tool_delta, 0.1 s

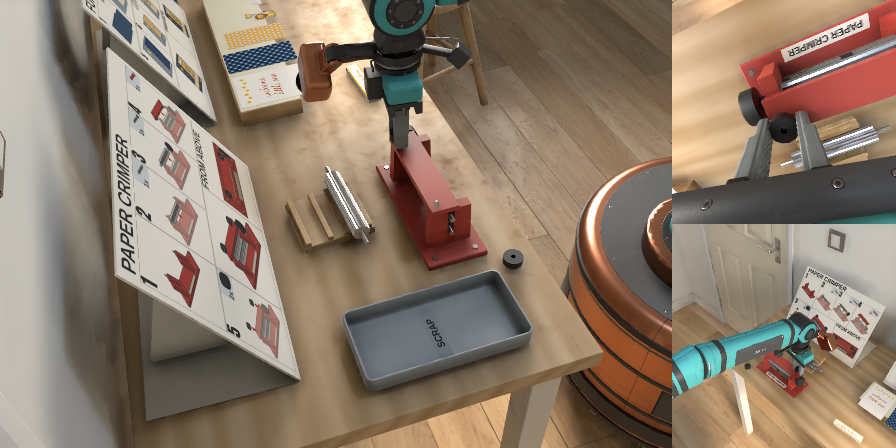R 43 665 821, 0 100 0, 14 0 -99, 25. Camera 765, -5 72 69, 100 7 0

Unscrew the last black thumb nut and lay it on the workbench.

R500500500500500432491
